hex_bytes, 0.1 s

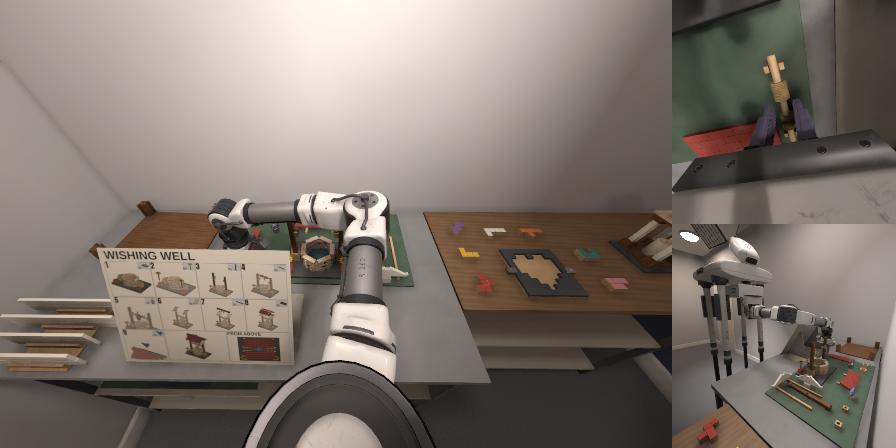R -280 605 427, 1 100 0, -4 0 -100, 25. Base. Camera 642, 0 70 72, 100 0 0

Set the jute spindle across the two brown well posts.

7FD8028177FD7F3800C55800800800
